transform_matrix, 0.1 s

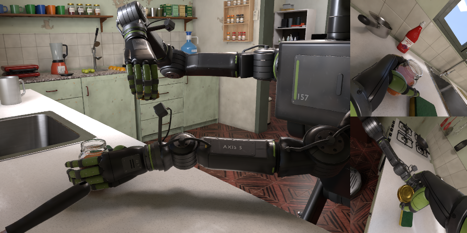R 493 -253 192, 0 0 -100, 37 93 0, 56, tips 15 9 124, 21 80 125, 4 80 126, -12 73 122, -27 76 109. L 672 -242 58, 31 -93 -20, -95 -32 -1, 87, tips 15 3 125, 21 -98 125, 4 -99 125, -12 -100 122, -27 -98 105. Camera 915 408 333, -59 -77 -26, -79 61 -2
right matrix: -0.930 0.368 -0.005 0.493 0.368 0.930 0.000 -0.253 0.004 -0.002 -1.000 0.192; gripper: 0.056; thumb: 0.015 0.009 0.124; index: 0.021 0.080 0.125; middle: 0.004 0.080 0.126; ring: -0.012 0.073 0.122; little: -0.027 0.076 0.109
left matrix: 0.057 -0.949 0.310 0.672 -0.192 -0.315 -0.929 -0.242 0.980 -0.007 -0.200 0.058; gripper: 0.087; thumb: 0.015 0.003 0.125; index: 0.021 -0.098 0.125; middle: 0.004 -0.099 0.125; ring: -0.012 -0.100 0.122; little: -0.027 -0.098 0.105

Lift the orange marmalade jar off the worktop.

right matrix: -0.930 0.368 -0.005 0.494 0.368 0.930 0.000 -0.253 0.005 -0.001 -1.000 0.192; gripper: 0.041; thumb: 0.015 0.014 0.124; index: 0.020 0.077 0.126; middle: 0.004 0.078 0.125
left matrix: 0.058 -0.949 0.311 0.672 -0.192 -0.317 -0.929 -0.241 0.980 -0.006 -0.201 0.058; gripper: 0.090; thumb: 0.015 0.005 0.124; index: 0.021 -0.099 0.125; ring: -0.013 -0.101 0.122; little: -0.027 -0.097 0.106
